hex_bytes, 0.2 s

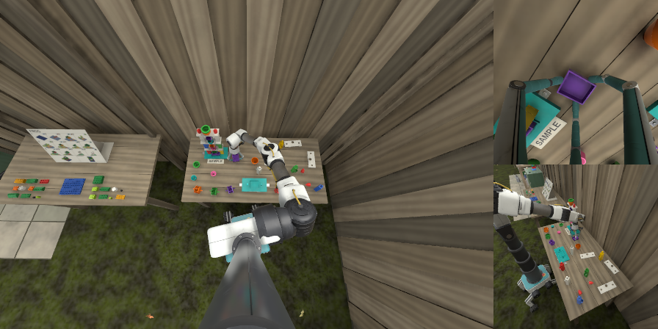R -97 1289 560, 0 100 0, 14 0 -99, 58, tips 0 -35 198, 31 18 199, -31 18 199. Base. Camera 1308, 0 93 36, 100 0 0

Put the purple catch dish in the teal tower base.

7FB7FA797800800800C02800800800800800800800800800800800800
